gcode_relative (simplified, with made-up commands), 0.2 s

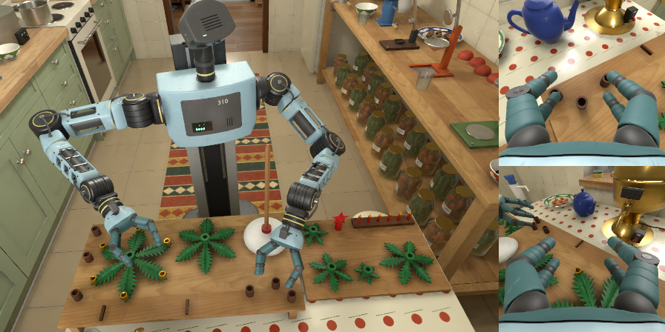R 520 -270 197, 82 45 -35, 46 -88 -7, 72, tips 19 -44 131, 19 44 131, -19 44 131, -19 -44 132. L 649 49 136, 62 -54 -58, -66 -75 0, 69, tips 19 43 131, 19 -42 131, -19 -42 131, -19 42 131. Base. Camera 1089 -117 948, -72 18 -67, 26 97 -2

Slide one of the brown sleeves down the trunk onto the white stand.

T1 G91 G1 X-20.1 Y-19.8 Z-7.5 A-3.6 B3.7 C-3.2 S71.9
T2 G91 G1 X-0.3 Y-0.3 Z0.2 A0.0 B0.0 C0.0 S68.3
